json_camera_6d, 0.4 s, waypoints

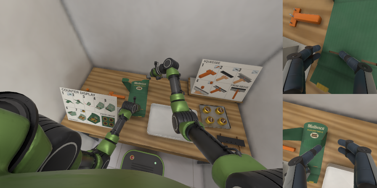R 99 -128 911, -5 17 98, 99 -12 7, 42, tips 0 -30 145, 12 29 147, -12 29 146. L -93 113 979, -35 7 93, 93 15 34, 48, tips 0 33 146, 12 -32 147, -12 -32 147. Base. Head 12 58. Camera 922, 0 -53 -85
{"right": {"position": [0.099, -0.128, 0.911], "rotation": [-0.132, -0.978, 0.159, 0.990, -0.122, 0.072], "gripper": 0.042, "thumb": [0.000, -0.030, 0.145], "index": [0.012, 0.029, 0.147], "middle": [-0.012, 0.029, 0.146]}, "left": {"position": [-0.093, 0.113, 0.979], "rotation": [0.114, -0.986, 0.121, 0.930, 0.149, 0.336], "gripper": 0.048, "thumb": [0.000, 0.033, 0.146], "index": [0.012, -0.032, 0.147], "middle": [-0.012, -0.032, 0.147]}, "base": [0.000, 0.000, 0.000], "head": [0.207, 1.011]}

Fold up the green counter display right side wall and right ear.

{"right": {"position": [0.077, -0.126, 0.920], "rotation": [0.106, -0.965, 0.239, 0.981, 0.141, 0.133], "gripper": 0.042, "thumb": [0.000, -0.030, 0.145], "index": [0.012, 0.029, 0.147], "middle": [-0.012, 0.028, 0.147]}, "left": {"position": [-0.094, 0.117, 0.984], "rotation": [0.119, -0.984, 0.130, 0.926, 0.157, 0.344], "gripper": 0.059, "thumb": [0.000, 0.045, 0.146], "index": [0.012, -0.032, 0.147], "middle": [-0.012, -0.032, 0.147]}, "base": [0.000, 0.000, 0.000], "head": [0.207, 1.011]}
